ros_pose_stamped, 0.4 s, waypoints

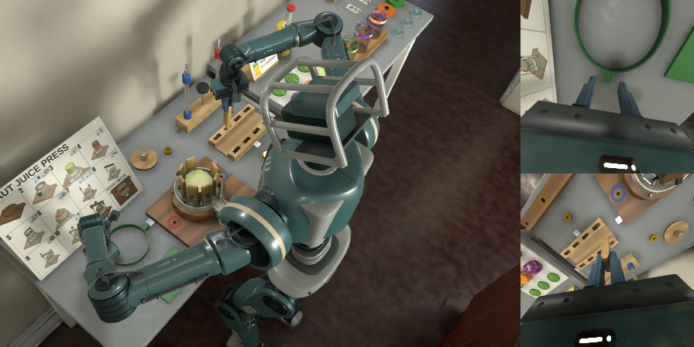R 426 -179 258, 1 -1 -100, 44 90 -1, 11. L 428 384 49, 1 0 -100, -100 0 -1, 39. Base. Camera -175 659 1395, 26 -50 -82, -80 -59 11
right_pose: {position: {x: 0.4256, y: -0.1793, z: 0.2581}, orientation: {x: 0.223, y: 0.975, z: -0.005, w: 0.008}}
right_gripper: {position: 0.0109}
left_pose: {position: {x: 0.4275, y: 0.3840, z: 0.0488}, orientation: {x: -0.706, y: 0.708, z: -0.004, w: 0.005}}
left_gripper: {position: 0.0394}
base: {forward: 0.0000, left: 0.0000, turn_left: 0.000}

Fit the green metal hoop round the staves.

right_pose: {position: {x: 0.3956, y: -0.0706, z: 0.2950}, orientation: {x: -0.067, y: 0.998, z: -0.001, w: 0.005}}
right_gripper: {position: 0.0069}
left_pose: {position: {x: 0.4273, y: 0.3840, z: 0.0490}, orientation: {x: -0.706, y: 0.708, z: -0.005, w: 0.005}}
base: {forward: -0.0001, left: 0.0000, turn_left: 0.000}
